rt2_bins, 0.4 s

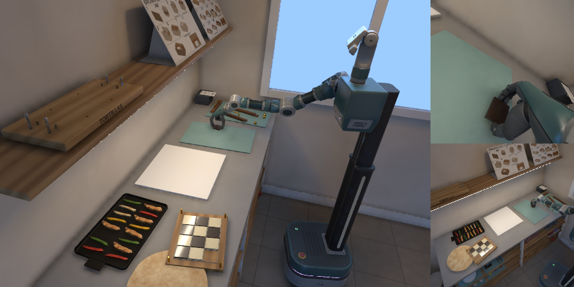R 718 -361 23, 0 0 -100, 91 -41 0, 50, tips 15 13 124, 24 78 125, 6 79 125, -10 40 66, -21 39 59. Base. Camera 652 1414 1009, 4 -84 -53, -100 -6 3

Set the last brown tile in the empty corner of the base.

0 128 128 128 128 128 128 166 128 135 127 127 125 127 128 126 127 128 128 126 128 128 127 128 128 128
